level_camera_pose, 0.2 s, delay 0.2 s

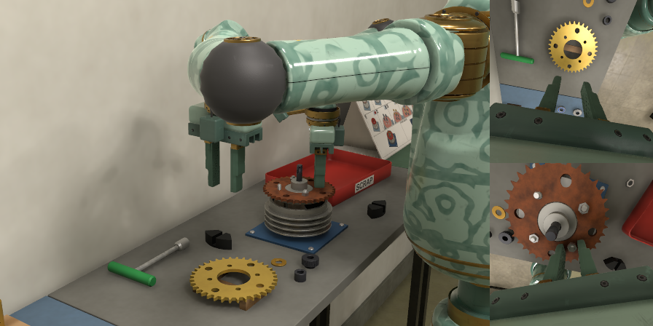R 155 447 1227, 0 100 0, 9 0 100, 21. L -30 351 953, 0 100 0, 83 0 -56, 34. Base. Camera 1402, 0 32 95, 100 0 0
R539612557500600500509500600021 L492588488500600500583500444034 B500500500

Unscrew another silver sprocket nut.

R539611557500600500585500553009
